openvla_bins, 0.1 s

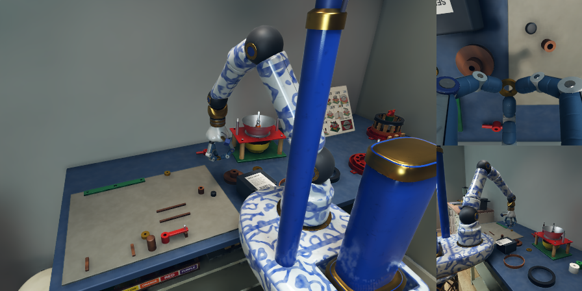R -2 52 1082, 0 88 47, -99 -6 12, 19, tips 0 -19 132, 15 9 132, -15 9 132. Base. Camera 686, 0 -88 -47

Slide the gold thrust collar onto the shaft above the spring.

137 114 137 128 128 128 8 128 128 128 128 128 128 128 128 128 128 128 128
